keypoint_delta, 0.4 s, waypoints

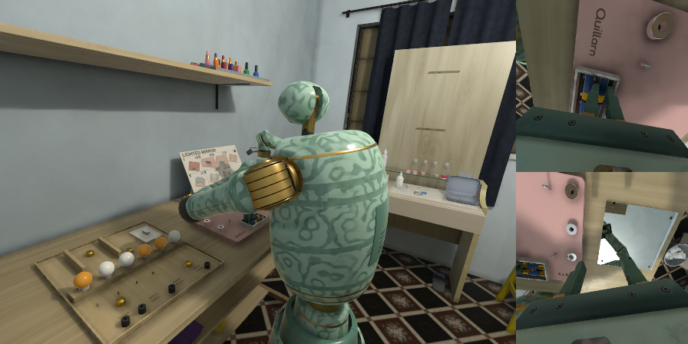R 41 355 1189, 0 100 1, 24 -1 97, 61. L -20 456 929, 1 100 -1, -82 1 58, 13. Base. Camera 500, 1 26 97, 100 -5 0

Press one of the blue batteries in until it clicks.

R500500500 L500495500487500509512499491 B500500500
